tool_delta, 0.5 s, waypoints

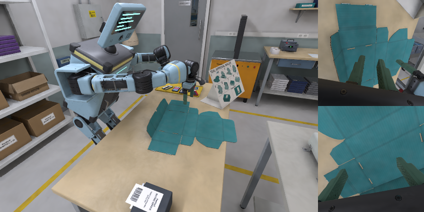R 177 494 913, 1 100 0, -51 0 -86, 100. L 83 435 1082, 39 89 -24, 77 -46 -45, 25. Base. Camera 650, -1 51 86, 100 2 0

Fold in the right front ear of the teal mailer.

R460563510499492493466 L476515534511492534528 B500500500
